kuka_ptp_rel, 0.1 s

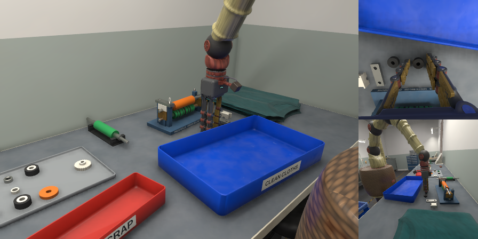R joints 16 36 33 74 0 36 -26, 649 -173 26, 1 0 -100, -18 98 0, 42. Torso joints 245. Base. Camera 28 470 434, 72 -58 -39, -62 -79 2

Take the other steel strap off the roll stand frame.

PTP_REL {A1 -0.04, A2 -1.22, A3 -0.31, A4 0.60, A5 -0.01, A6 0.92, A7 0.05}
